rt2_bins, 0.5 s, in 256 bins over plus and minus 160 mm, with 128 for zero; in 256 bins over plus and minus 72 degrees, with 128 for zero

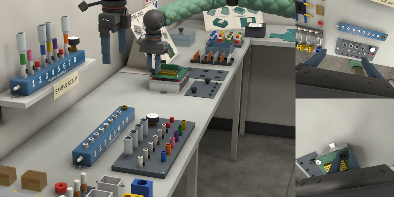R 785 -110 91, 0 0 -100, 99 -16 0, 25. L 693 556 329, 0 0 -100, 0 -100 0, 110. Base. Camera 195 1803 678, 29 -90 -34, -95 -31 0

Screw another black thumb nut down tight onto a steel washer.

0 129 128 128 128 128 232 163 128 128 128 128 128 128 0 128 128 128
